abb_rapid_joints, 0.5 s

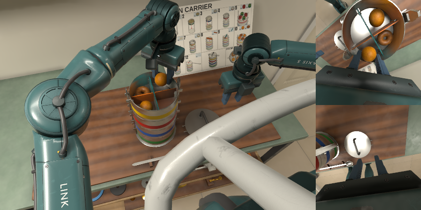R joints 105 59 -104 114 -83 86 60, 415 -254 194, 1 0 -100, -11 -99 0, 36. L joints 110 -4 -105 55 115 -88 4, 524 -54 270, 0 0 -100, 79 62 0, 40. Torso joints 454. Base. Camera 129 99 748, 52 -18 -83, -35 -94 -2
T_ROB_R: MoveAbsJ [105.5,58.9,-104.3,114.2,-83.5,85.8,60.3], vmax, fine, tool0;
T_ROB_R: g_MoveTo 36.3;
T_ROB_L: MoveAbsJ [109.6,-4.4,-105.0,54.7,115.5,-88.4,4.3], vmax, fine, tool0;
T_ROB_L: g_MoveTo 40.0;
Set_torso [454.1];
Set_base [0.0,0.0,0.0];

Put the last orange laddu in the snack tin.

T_ROB_L: MoveAbsJ [107.3,-3.9,-107.7,57.2,114.9,-84.1,5.2], vmax, fine, tool0;
T_ROB_L: g_MoveTo 38.2;
Set_base [-0.2,-0.2,0.0];
